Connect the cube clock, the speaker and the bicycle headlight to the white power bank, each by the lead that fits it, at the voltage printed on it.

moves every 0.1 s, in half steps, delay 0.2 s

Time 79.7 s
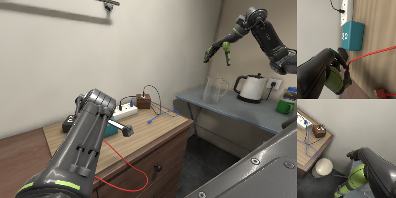C522 R587522426499600499433500574096t515488623i521606624m504606625r487607622l472604602e666518416 L445581343443582495510500400000t518464606i518443608m506455563r490457555l478458551e485544247

L470490513507480469500
L471490515508480471500
L472492516509480473500
L473492518512480473500
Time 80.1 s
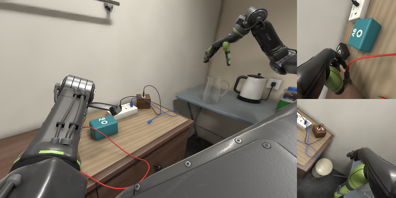C522 R587522426499600499433500574096t515488623i521606624m504606625r487607622l472604602e666518416 L438580346465593491525500403000t518464606i518443608m506455563r490457555l478458551e483544256

L473494518512480473500
L475494517512480473500
L476492518515480473500
L477494523516480475500
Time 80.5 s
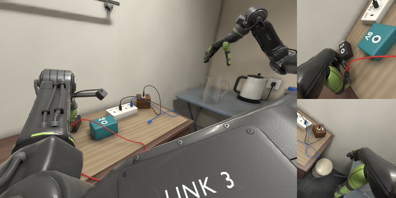C522 R587522426499600499433500574096t515488623i521606624m504606625r487607622l472604602e666518416 L433579351487599495540500408000t518464606i518443608m506455563r490457555l478458551e482544265

L478494524516480475500
L480494523517480477500
L480494523519480475500
L481496525520480477500
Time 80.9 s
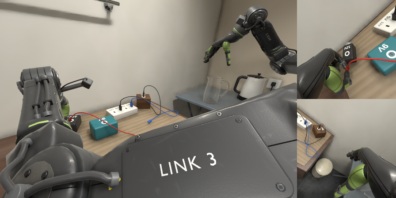C522 R587522426499600499433500574096t515488623i521606624m504606625r487607622l472604602e666518416 L429578356508600506553501415000t518464606i518443608m506455563r490457555l478458551e482543274

L482494526520480480500
L485494527520480480500
L486496528521480478500
L486496531522480480500
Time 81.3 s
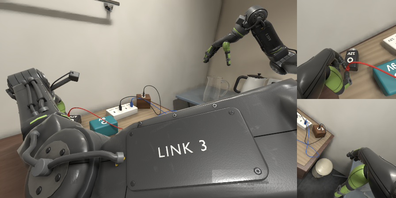C522 R587522426499600499433500574096t515488623i521606624m504606625r487607622l472604602e666518416 L425577363524595522566501425000t518464606i518443608m506455563r490457555l478458551e482542281

L486498528524480482500
L488500527525480483500
L490502526522480486500
L493508521516486488500
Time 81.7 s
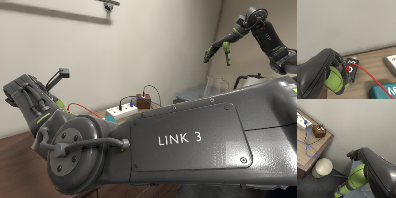C522 R587522426499600499433500574096t515488623i521606624m504606625r487607622l472604602e666518416 L422577370533584542577502436000t518464606i519443608m506455563r490457555l478458551e483542287

L497514515512490493500
L498514507508494497500
L502512499
L500504497
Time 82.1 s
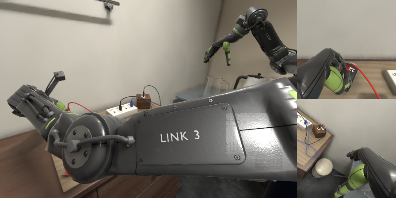C522 R587522426499600499433500574096t515488623i521606624m504606625r487607622l472604602e666518416 L420578376535575557584502445000t518464606i519443608m506455563r490457555l478458551e485543292

hold
hold
hold
hold
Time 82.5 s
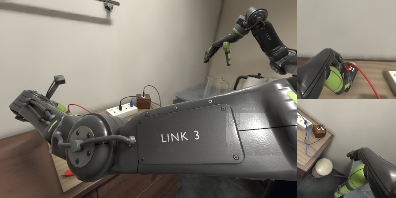C522 R587522426499600499433500574096t515488623i521606624m504606625r487607622l472604602e666518416 L420580376535574558584502446000t518464606i519443608m506455563r490457555l478458551e485543292

hold
L503502498499500498500
L503506498
L503508500499500496500
L503506500
L503502500
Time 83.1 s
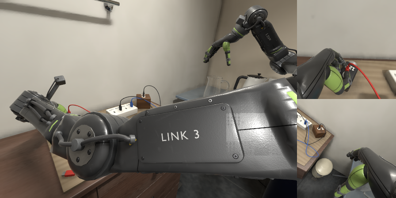C522 R587522426499600499433500574096t515488623i521606624m504606625r487607622l472604602e666518416 L420582376536574557584501446000t518464606i519443608m506455563r490457555l478458551e485543293

hold
hold
L502498496
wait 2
L500500497502500499500
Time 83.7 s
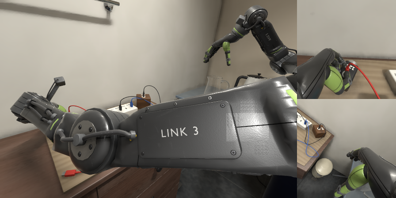C522 R587522426499600499433500574096t515488623i521606624m504606625r487607622l472604602e666518416 L420583377537573557584499446000t518464606i519443608m506455563r490457555l478458551e485542294

L499502496
L500504497
L502504499
L503504498t501491497i501507497
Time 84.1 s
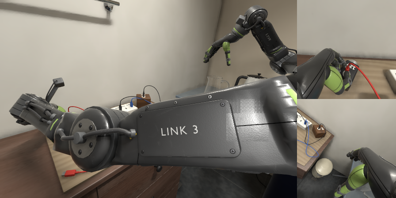C522 R587522426499600499433500574096t515488623i521606624m504606625r487607622l472604602e666518416 L420584376537573557584499446000t518463605i519445607m506455563r490457555l478458551e485541295

Lt502489495i502509496
Lt499499503i499500503m500502511r500503511l501503509
Lt499498502
Lt500497499i500502499r500502508
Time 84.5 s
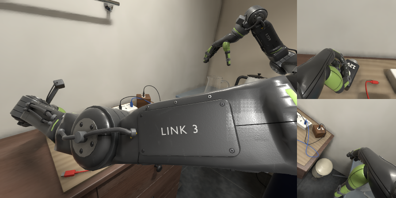C522 R587522426499600499433500574096t515488623i521606624m504606625r487607622l472604602e666518416 L420585376537573557584499446000t518459605i520449606m506455563r490457556l478459551e485541295

Lt503486491i503513491m500499500r500500499l500499500
Lt503486491i503514491m500500497l501500497
Lt502490494i502510494l501500498
L504494499498500501500t501494495i501505496
L506488501497502502500t501503500i500496499m500500502r500500501l500500501
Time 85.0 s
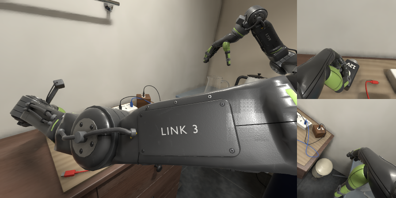C522 R587522426499600499433500574096t515488623i521606624m504606625r487607622l472604602e666518416 L420585376537573557584499446000t517459606i519449607m506457571r490460564l479461558e485541295

L511486504491504507500t500511500i499487501r500500502l500500502
L520484512481504512500t500513501i498486501m500500502r500500502
L529488518473506518500t500509501m500500502r500500502
L534492521469510522500i499496500m500499502l500500501
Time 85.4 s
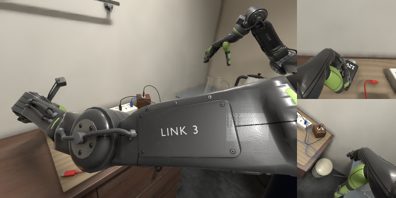C522 R587522426499600499433500574096t515488623i521606624m504606625r487607622l472604602e666518416 L420583377536576554583500445000t518463606i519444607m507457572r490460564l479461558e485542294

L536496523467510523500
L535494526467510526500
L534496524468510527500i500501500
L536496523470510526500
